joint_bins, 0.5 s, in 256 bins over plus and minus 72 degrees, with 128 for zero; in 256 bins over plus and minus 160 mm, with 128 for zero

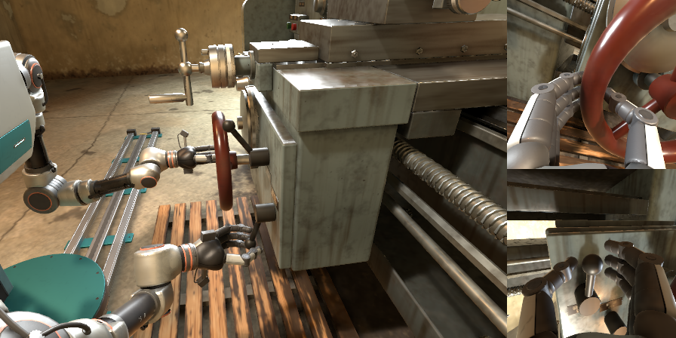R joints 57 35 -110 94 -45 -55 29, 641 -83 460, 92 33 -21, -35 93 -6, 38, tips 0 -29 145, 23 27 147, 0 27 147, -23 27 147. L joints -10 0 -4 113 -16 -13 122, 596 301 527, 100 0 1, 0 -95 30, 25, tips 0 24 145, 23 -15 147, 0 -18 147, -23 -16 147. Torso joints 319. Camera 572 -659 989, 12 87 -48, 99 -15 -2

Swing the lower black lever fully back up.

133 131 122 130 127 127 117 21 128 144 121 128 121 125 128 120 124 128 121 125 122 128 128 133 128 129 128 83 128 137 129 128 115 128 128 116 128 128 116 128 128
